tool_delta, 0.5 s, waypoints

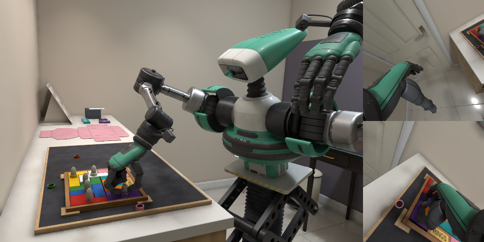R -141 312 681, 0 100 0, -88 0 -48, 8, tips 18 30 107, 18 62 108, 6 44 64, -10 41 58, -22 41 53. L 245 40 491, 0 100 0, 77 0 63, 96, tips 15 12 123, 21 -106 124, 4 -106 125, -13 -107 122, -28 -104 102. Base. Camera 348, 1 16 99, 100 -4 0

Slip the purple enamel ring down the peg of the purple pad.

R500500510500500499492t501502498i501496498m500500500r500500500l501499500 L500500500500500500500 B500500500
